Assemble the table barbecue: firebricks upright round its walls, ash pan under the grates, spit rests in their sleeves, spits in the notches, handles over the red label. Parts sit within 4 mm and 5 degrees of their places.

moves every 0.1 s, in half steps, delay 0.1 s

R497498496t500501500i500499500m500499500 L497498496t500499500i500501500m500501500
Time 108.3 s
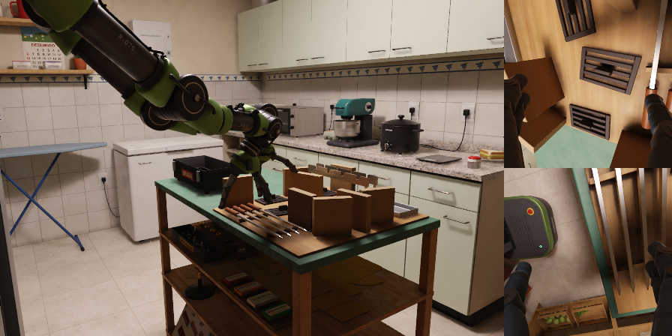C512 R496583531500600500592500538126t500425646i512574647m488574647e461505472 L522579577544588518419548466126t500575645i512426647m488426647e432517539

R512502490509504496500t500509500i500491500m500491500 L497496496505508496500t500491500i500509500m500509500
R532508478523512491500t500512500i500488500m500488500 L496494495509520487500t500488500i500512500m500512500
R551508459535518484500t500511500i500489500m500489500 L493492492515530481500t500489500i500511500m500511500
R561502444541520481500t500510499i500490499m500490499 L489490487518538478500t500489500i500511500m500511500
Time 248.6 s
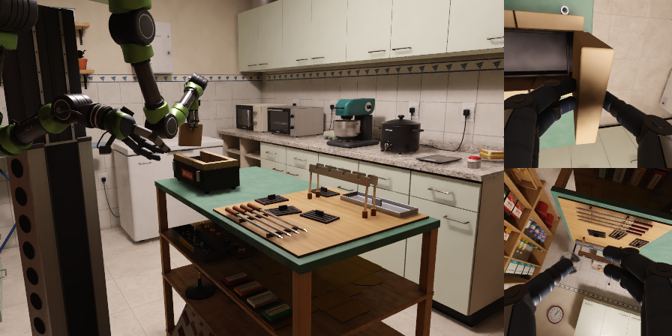C512 R444538495575560528444534576034t500474646i512525647m488525647e312534517 L426545729489598517452480585020t500518644i512481646m488481646e412535634

L499536502m500518493
L502530501
L503528499501500498500
L497530494506502492500
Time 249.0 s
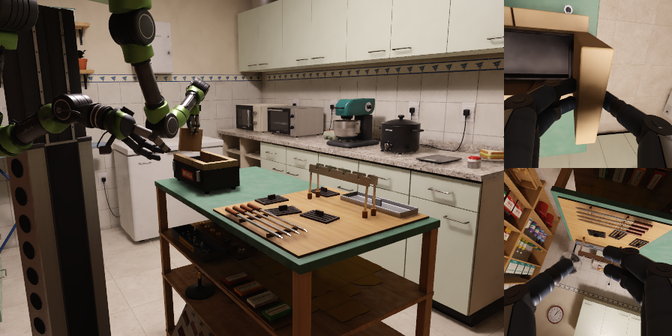C512 R444538495575560528444534576034t500474646i512525647m488525647e312534517 L426552730487598512449483584020t500518644i512481646m488481646e412535635

L489532487514502487500
L484538483516500486500
L483536485515500488500
L489526487511500492500
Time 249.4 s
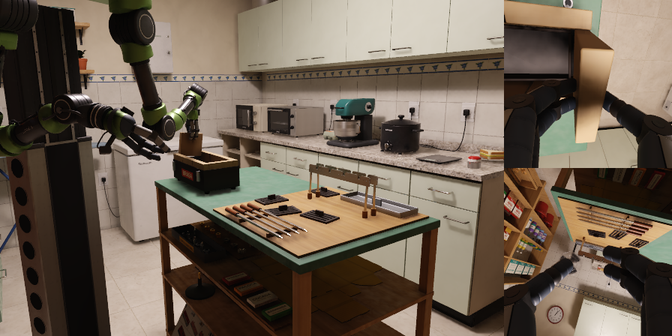C512 R444538495575560528444534576034t500474646i512525647m488525647e312534517 L425558729492598517449482584020t500518644i512481646m488481646e409537629

hold
L497514496
hold
hold
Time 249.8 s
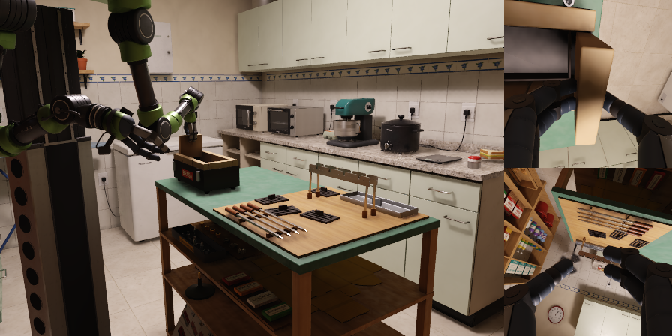C512 R444539494575560528444534576034t500474646i512525647m488525647e312533517 L424560728496597523448479583020t500518643i512481646m488481646e407539625

hold
L496500500t500480492m500519493
L496486500
L496468500
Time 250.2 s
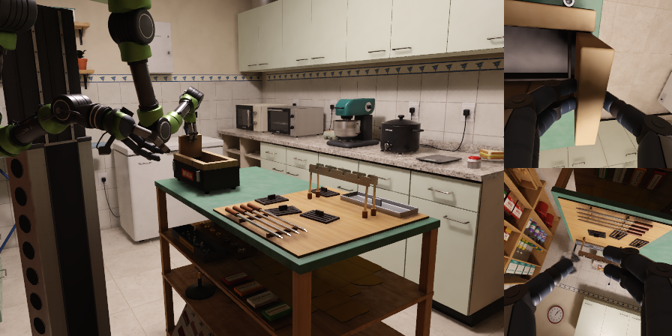C512 R444539495575560528444534576034t500474646i512525647m488525647e312534517 L424560728496597522448479583020t500518644i512482646m488482646e407539625

L497448501
L498426499
L497420496
L498434495
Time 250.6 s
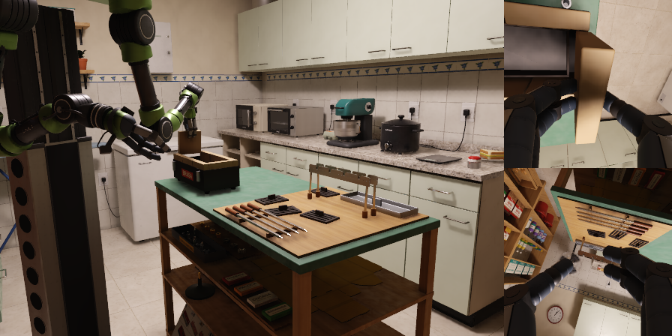C512 R444538495575560528444534576034t500474646i512525647m488525647e312534517 L424553728496598522448479583020t500518644i512482646m488482646e408538627

Lt500481492i500520491m500517493
hold
hold
hold
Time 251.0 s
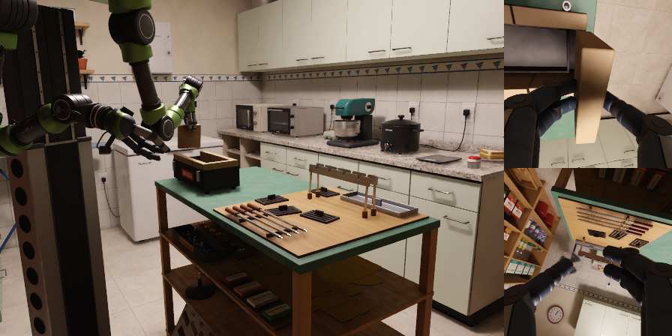C512 R444538495575560528444534576034t500474646i512525647m488525647e312534517 L424547728496598522448479583020t500519644i512482646m488482646e409537630

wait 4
L498494495
hold
hold
hold
L506504505487500507500
L513514514476498512500
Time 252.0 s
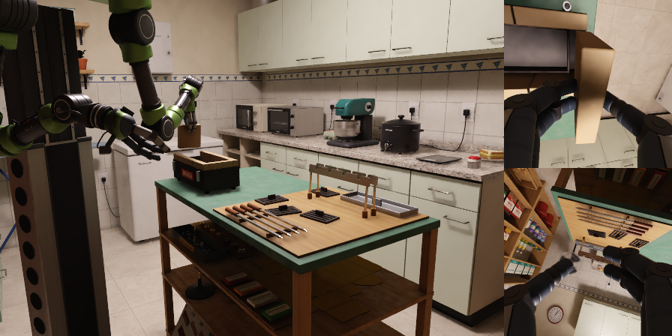C512 R444538495575560528444534576034t500474646i512525647m488525647e312534517 L424547728496598521448480583020t500519644i512482646m488482646e409537630

L513514514476498512500
hold
L502498501
hold
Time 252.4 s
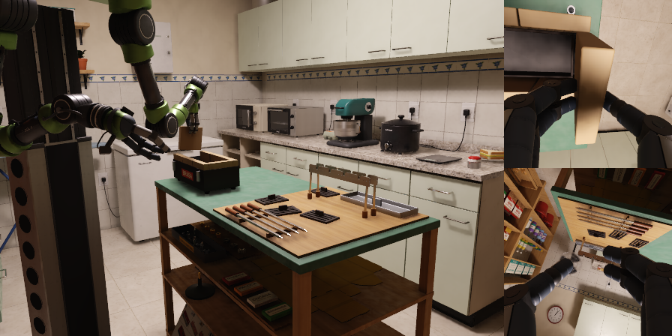C512 R444538495575560528444534576034t500474646i512525647m488525647e312534517 L426550730490599511448486585020t500519644i512482646m488482646e412535636

hold
hold
L499506497
L502518501501502503500
